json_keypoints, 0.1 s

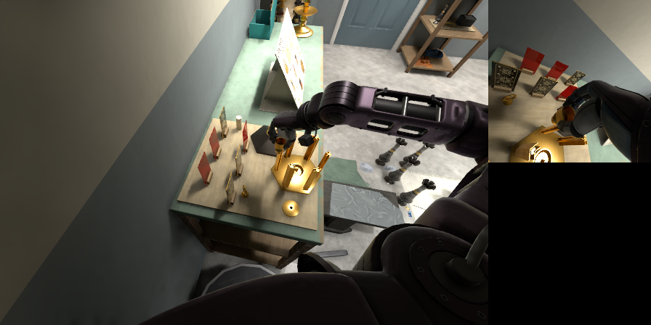R 420 -227 203, -2 0 -100, 88 47 -2, 22, tips 13 21 104, 20 55 105, 4 56 105, -8 34 48, -18 34 43. Base. Head -18 56. Camera 117 -25 624, 53 -17 -83, -31 -95 0
{"arm": {"points": [422.3, -227.0, 323.2, 401.4, -237.3, 203.6, 438.5, -217.7, 202.8], "thumb": [12.8, 21.0, 104.4], "index": [20.3, 55.3, 105.4], "middle": [4.5, 55.8, 105.3], "ring": [-8.0, 34.4, 48.0], "little": [-18.1, 34.5, 43.1]}, "base": [0.0, 0.0, 0.000], "head": [-0.313, 0.979]}

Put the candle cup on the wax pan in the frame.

{"arm": {"points": [414.8, -253.6, 324.3, 401.0, -261.3, 204.6, 423.2, -246.0, 204.0], "thumb": [14.7, 42.5, 97.4], "index": [18.0, 43.8, 101.9], "middle": [4.5, 44.7, 101.1], "ring": [-8.5, 35.0, 47.4], "little": [-17.9, 34.6, 42.9]}, "head": [-0.311, 0.979]}
